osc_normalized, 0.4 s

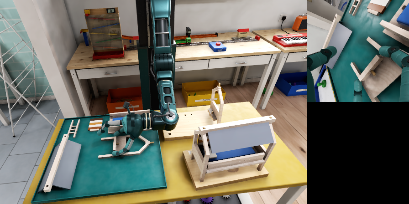R 500 -254 55, 0 -82 -57, 0 57 -82, 93, tips 0 -55 153, 47 27 153, -47 27 153. Base. Camera 1014 -121 619, -79 6 -61, 11 99 -4

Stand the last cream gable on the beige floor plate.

[-0.001, -0.002, -0.003, 0.000, 0.000, 0.000, 0.09, 0.000, 0.076, 0.012, -0.069, -0.047, 0.000, 0.076, -0.047, 0.000, 0.000, 0.000, 0.000]
